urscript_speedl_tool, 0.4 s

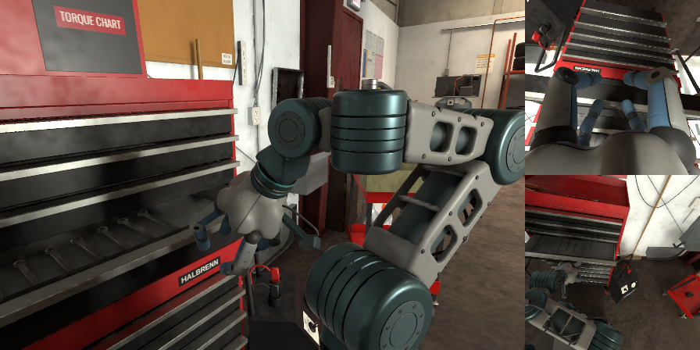R -66 247 474, -45 80 40, -89 -36 -29, 56, tips 0 -37 157, 38 0 158, 0 37 157, -37 0 158. Camera 307, -1 25 97, 100 2 0

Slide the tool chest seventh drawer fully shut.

speedl(in_tool([-0.002, 0.003, 0.011, -0.02, 0.00, 0.04]), a=5)
rq_move(165)
set_thumb([0.000, 0.000, 0.000])
set_index([0.000, 0.000, 0.000])
set_middle([0.000, 0.000, 0.000])
set_ring([0.000, 0.000, 0.000])
